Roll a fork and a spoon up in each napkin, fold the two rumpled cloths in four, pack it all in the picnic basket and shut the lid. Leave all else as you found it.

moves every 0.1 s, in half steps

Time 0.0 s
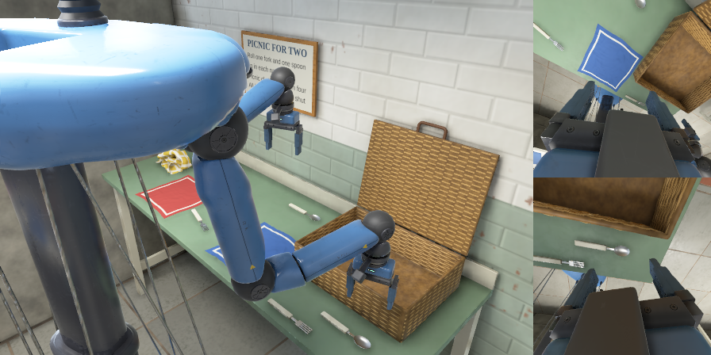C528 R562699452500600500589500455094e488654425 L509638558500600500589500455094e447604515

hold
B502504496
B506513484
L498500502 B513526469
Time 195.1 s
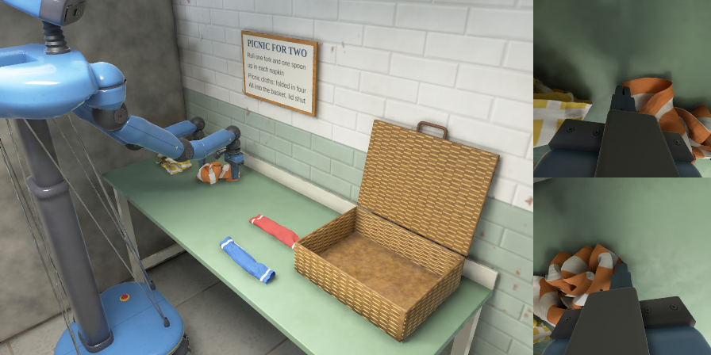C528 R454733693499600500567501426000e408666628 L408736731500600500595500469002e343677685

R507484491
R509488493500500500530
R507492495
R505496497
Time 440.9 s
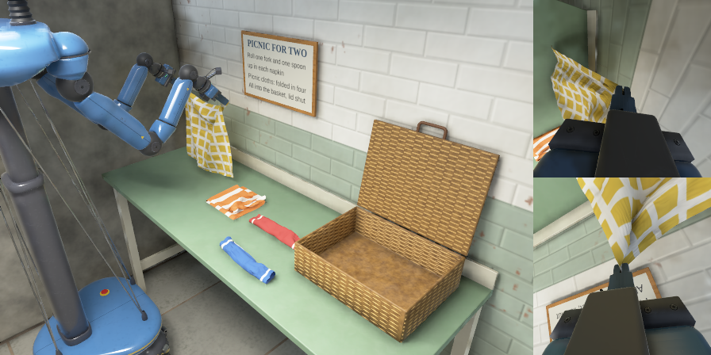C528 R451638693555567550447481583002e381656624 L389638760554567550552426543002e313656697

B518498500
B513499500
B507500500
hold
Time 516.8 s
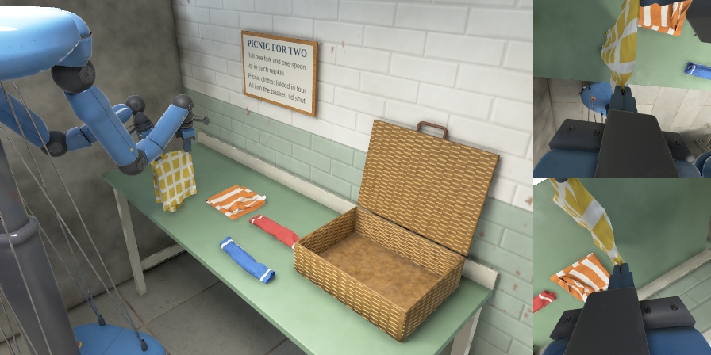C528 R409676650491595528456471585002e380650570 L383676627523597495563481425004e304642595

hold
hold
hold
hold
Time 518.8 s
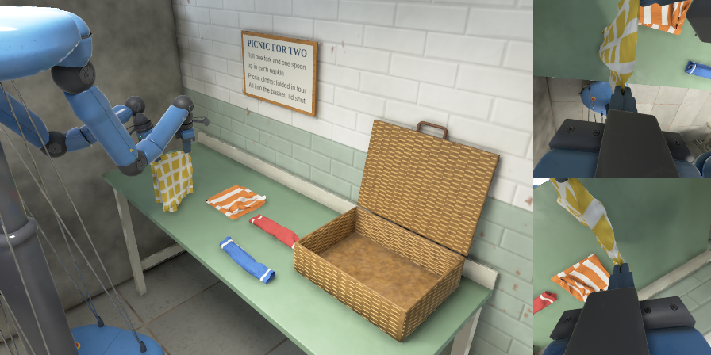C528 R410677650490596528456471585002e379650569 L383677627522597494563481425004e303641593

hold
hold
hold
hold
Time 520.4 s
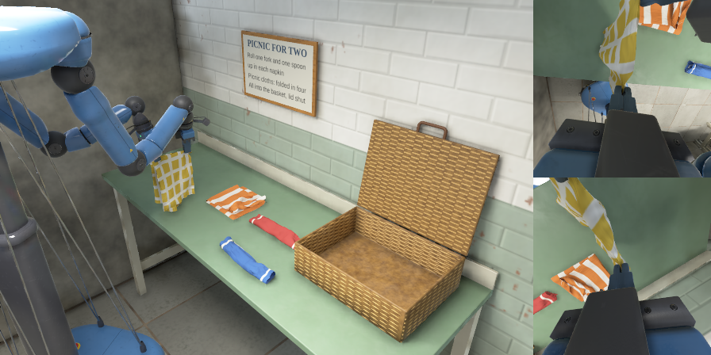C528 R410677650490596528456471585002e379650569 L383677627522597494563481425004e303641593

hold
hold
hold
R501500494502500500500 L501500494
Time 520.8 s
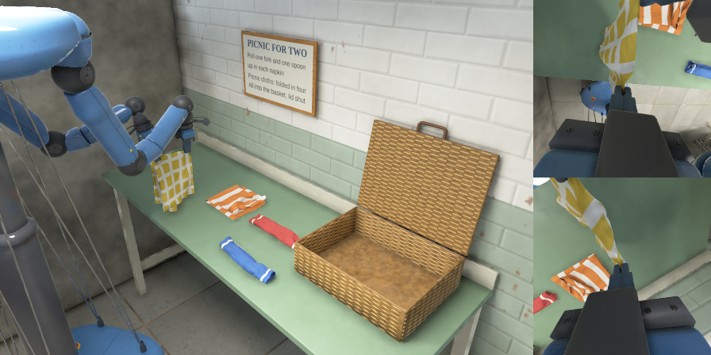C528 R410677650490596528456471585002e379650569 L383677627522597494563481425004e303641593

R504500486 L504500486498500498500
R507500477504502503500 L508500475497500495500
R511498467507504505500 L511500465495498495500
R514500458509504505500 L514500458493498495500
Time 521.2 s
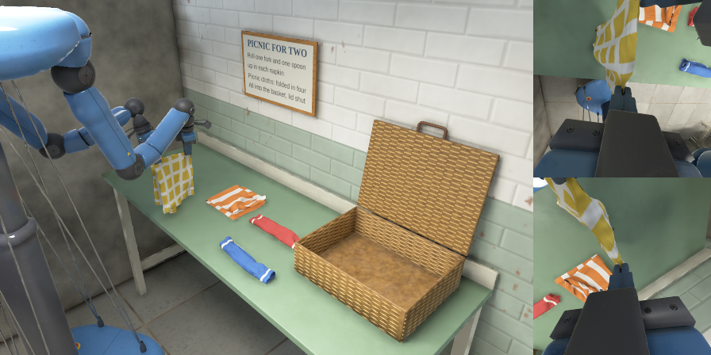C528 R411677645489594531458467584002e378652564 L385677622525597492563478426004e302642591

R517500452509504505500 L517500452493500493500
R515502452507502507500 L517502452493498493500
R514506458505502507500 L515506454493498493500
R511514465501500504500 L511514463495500495500
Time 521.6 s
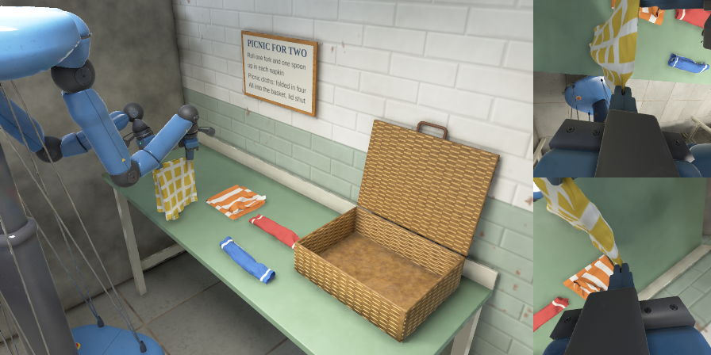C528 R415678634485592537461460583002e377654556 L389678611530595487562470428004e301644588

R508522475496498501500 L510522475496500499500
R503530490490496499500 L504530488497500504500
R498536502486492498500 L498534502499502506500
R490538511486492498500 L488536512501502506500
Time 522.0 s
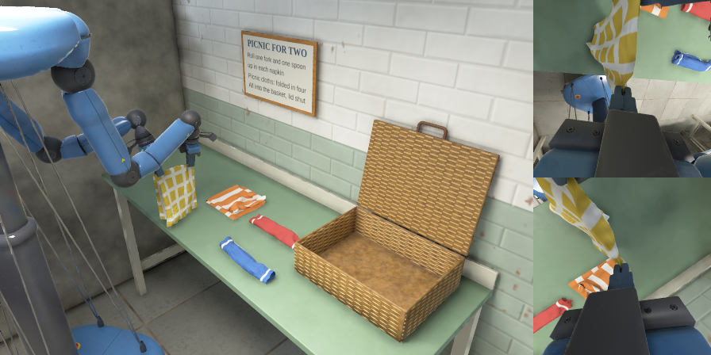C528 R415685632484594529457467584002e376654556 L389685609527595486562472427004e301644587

R481538519486494496500 L481536519501500506500
R476536525486494496500 L476536525503500507500
R474534526486494498500 L474534526503500507500
R474532528486494498500 L472534528503500508500
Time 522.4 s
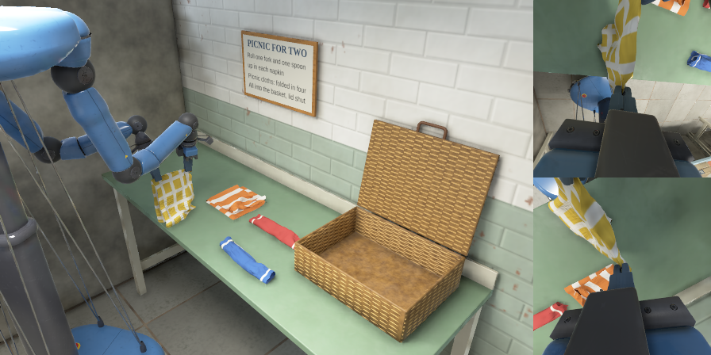C528 R411693637485597519453476585002e377653561 L385692614523597487563475427004e300645588

R472532528486494498500 L471536530503502508500
R474534528488496498500 L474536528503500507500
R474534528490496499500 L474534528503500505500
R473532530494496497500 L472534528503500505500
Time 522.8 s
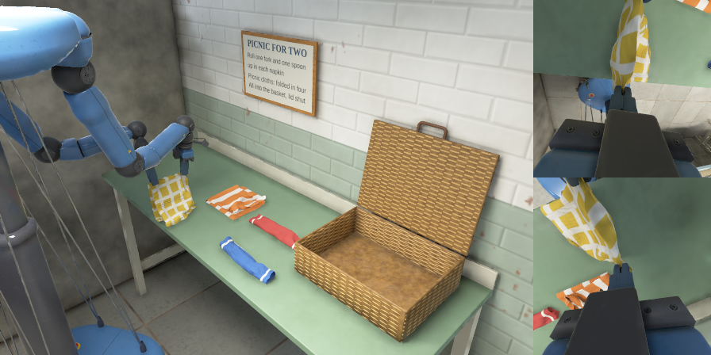C528 R405700644485599509450485585002e377651567 L379700620517598489564480426004e298645589

R471534530496498497500 L471534530506500503500
R472534528496498497500 L471534530506500503500
R472534528 L472534528506500503500
R473534530498498498500 L474534528506500501500
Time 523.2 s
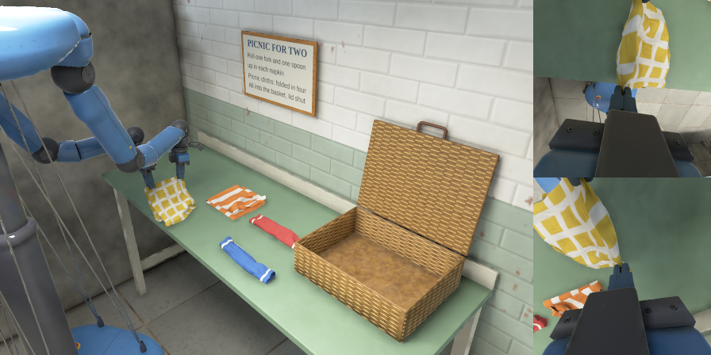C528 R398709651487599506448488585002e376649573 L372709628515599493564485425004e295646590

R473534530498498498500 L473534530506498501500
R474534528500498498500 L471534530506498503500
R474532528502498498500 L474534528
R474530528505500497500 L474532526504500501500
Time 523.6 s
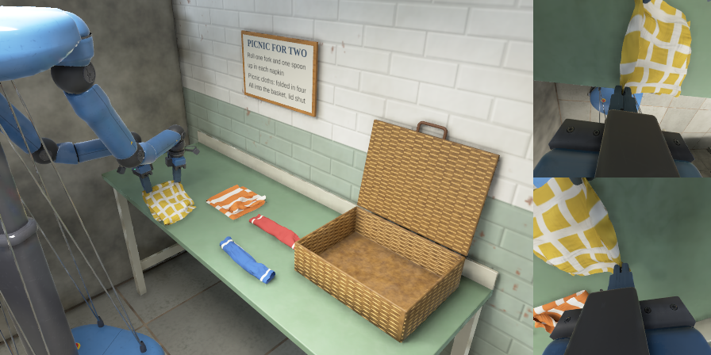C528 R392717658489599505446489584002e375647578 L366717634514599497565488425004e293647591

R474528526507500497500 L474528526506500499500
R476528525508500499500 L474526526506500499500
R476526527510502499500 L476526527
R476524527512502500500 L476526525504498499500
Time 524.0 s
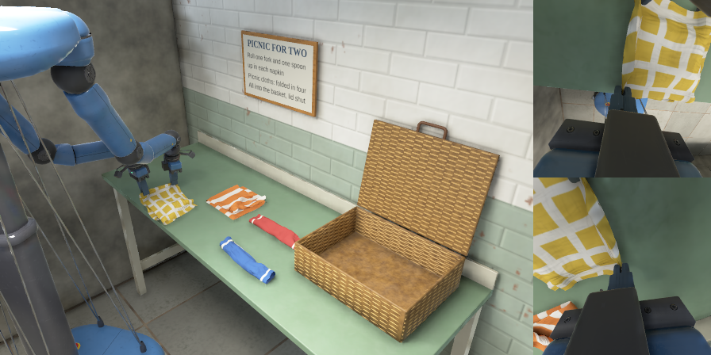C528 R386723664490599512447484583002e373645581 L360723640515599500565490425004e290648592

R476524525512502500500 L476526525504498499500
R478526525510502497500 L476526525504500499500
R478526525510500497500 L478524525504500499500
R479522521510500499500 L478522523504500499500
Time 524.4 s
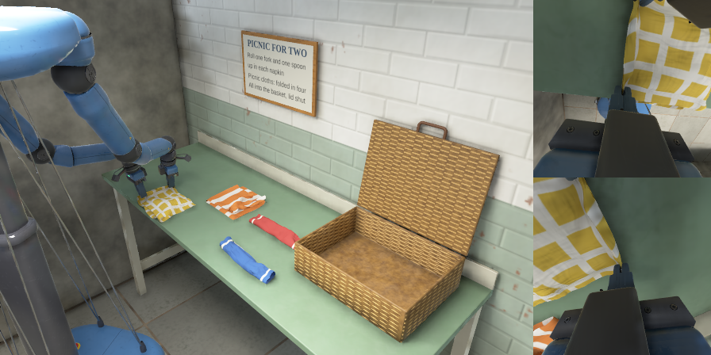C528 R381729669491598520447478582002e372644584 L355729646516599503565492425004e288648594

R483518518510502499500 L483518520504500499500
R488512512 L488514512
R493506507504500499500 L493508507502498500500
R497502504 L495502503
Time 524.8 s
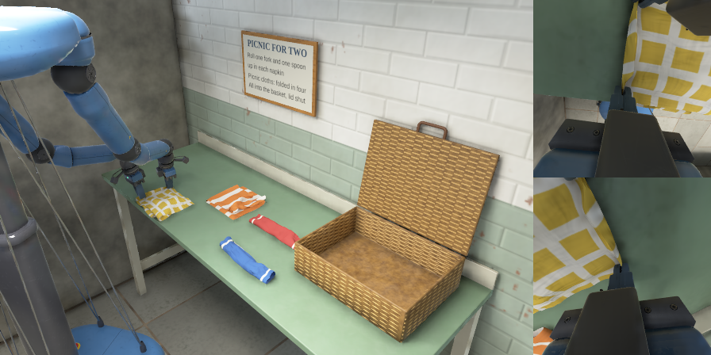C528 R379732672491597524448475582002e371644585 L353732648516599505565493425004e287648594

R498502500
hold
hold
R500500500500500500518 L500500500500500500516
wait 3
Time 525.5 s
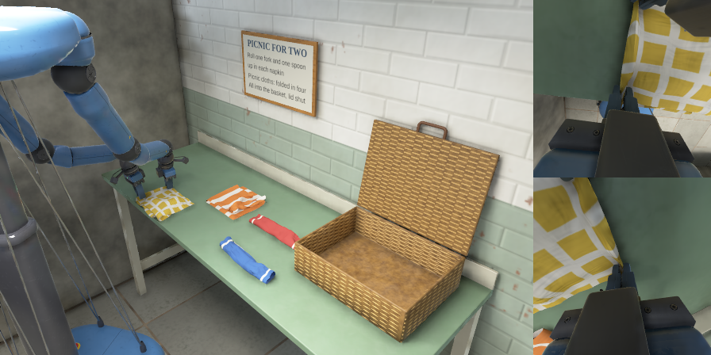C528 R378732672492597525448475582014e371644585 L352732648516599505565493425017e287648594

hold
hold
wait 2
R498498502 L498498502
R495498503 L495498503
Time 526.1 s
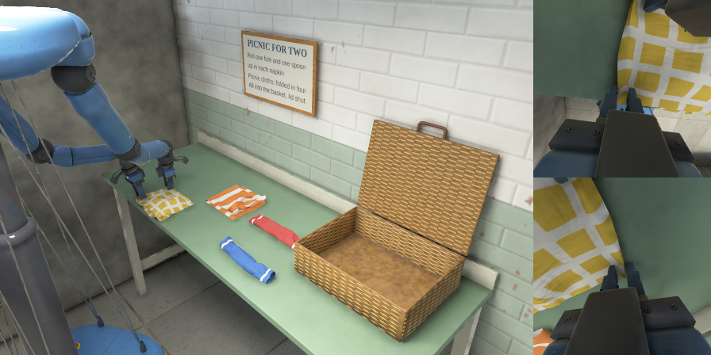C528 R378732672492597525448475582020e370643585 L352732649516599505565493425020e287648594

R493496507 L491498507
R490494511500500502503 L488496510502500500503
R490488511 L488490510
R491482509 L488484510
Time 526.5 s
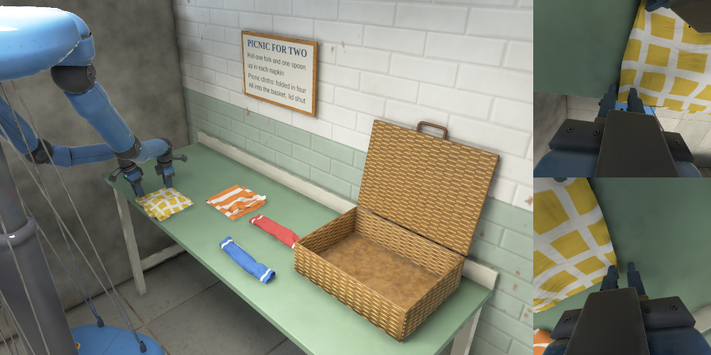C528 R376730674491597524448474582023e370642587 L350730651516599506565494425023e286649594

R493472505 L491474507
R495466503 L493466505
R498464502 L495462505
R498466500 L497464504
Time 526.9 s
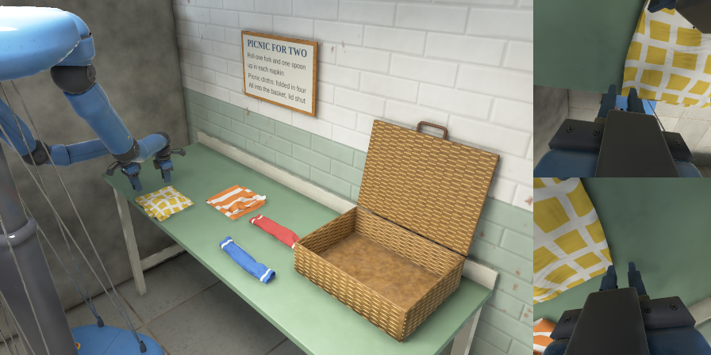C528 R375723675491596525448474582023e369644585 L348723652516598506565494425023e284650593

R500474500 L498474502
R500484500 L498486502
R500492500 L500494502
R500498500 L500498500
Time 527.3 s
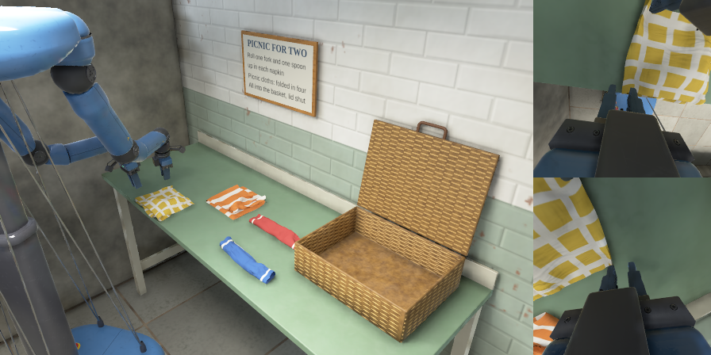C528 R375720675491597524448474582023e369645583 L348720653516599506566494425023e283650593

hold
hold
R499498496502502500503 L496498497504504503503
R496496489504504501507 L492498497506508503507
R489496480508508501500 L486496496510512503500
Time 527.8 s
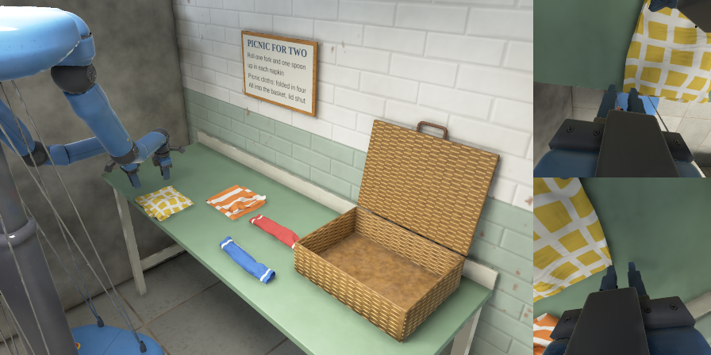C528 R375719674491596526449473582023e369646581 L348720652515599507564496423025e282650592

R486494474512512502509 L481494495516514504504
R483494467514516504500 L473492490521518507500
R479492463516518504505 L469492489523522507506
R478492460516518504500 L469492489525524508500
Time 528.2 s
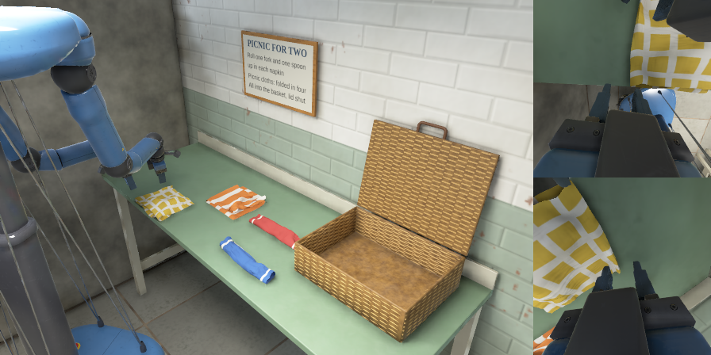C528 R371718667492593537460463584040e366652567 L342718651512597520552511415040e276653585

R480492461516518504505 L471492492525524510505
R480492461516520504500 L471492492523524509500
R480492461516520504505 L471492492523524509505
R481492463516518504500 L471490492525524508500
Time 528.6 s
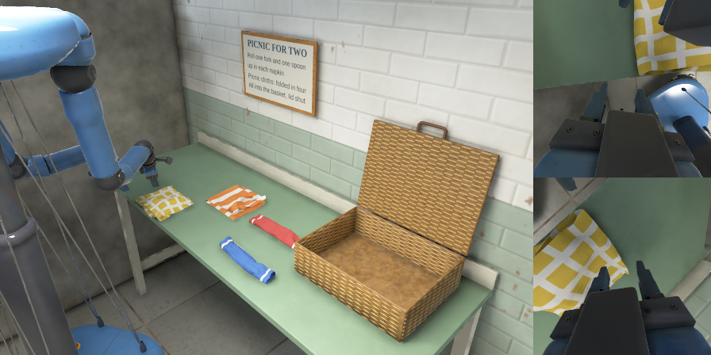C528 R367716658496587548474452584050e363656550 L335716649511593535534530411050e268656576

R481492461516518504505 L471490492525524508505
R480490461516518502500 L471490490523524507500
R480490461516518502505 L471490490523524507505
R481490461516518504500 L471490490525524510500
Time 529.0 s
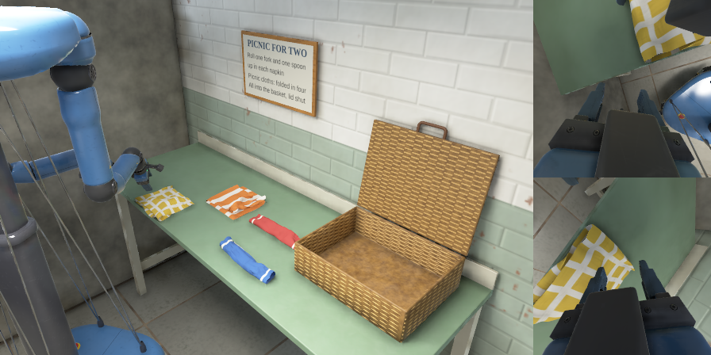C528 R362714649501581559487442580060e362656535 L329714647514586550514548413060e258657568

R482492459516518504505 L471490490525522510505
R482492459516518504500 L473492490523522507500
R480492461516520504505 L473492490523524507505
R480490461518520505500 L473490490525524508500
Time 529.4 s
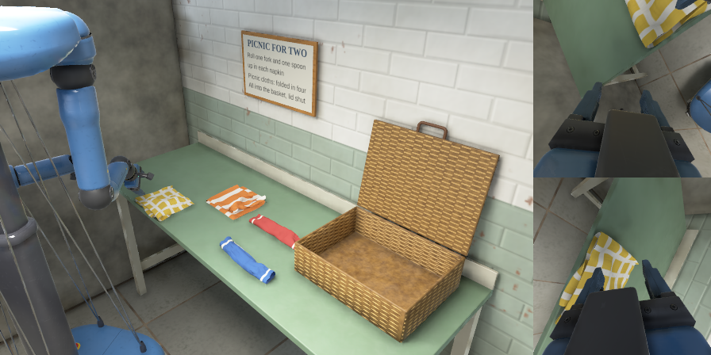C528 R359712641507574567499433575070e365655523 L323712645518578561498562421070e248656561

R481490461516518504504 L473490490525524508503
R485492465514516504500 L475490490521520507500
R488494472512514504500 L479492493517516507500
R491496478510510503500 L486494496514512504500
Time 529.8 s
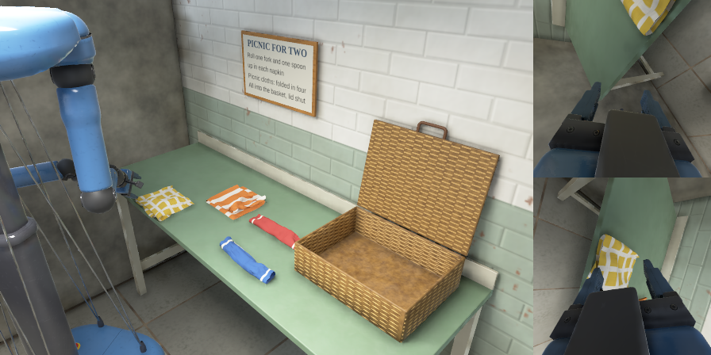C528 R354710632515566574511425565074e370653515 L317710642525567570480575436073e240653555

R494496487506506501500 L492496497508508503500
hold
R500500500
hold
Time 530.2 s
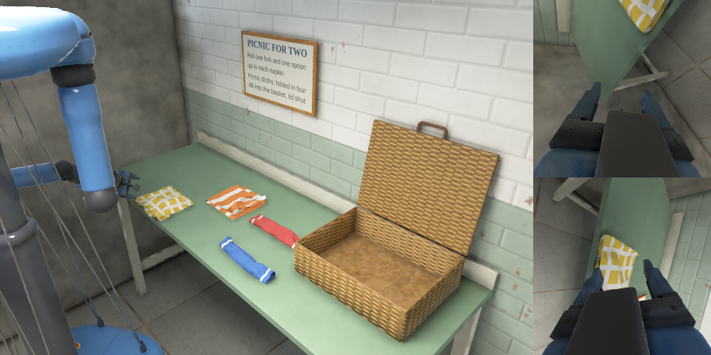C528 R354710631517564575513423563074e372653514 L316709642527565572477576440073e238653553

hold
B500500499
B500503492
B502508480
B505514466
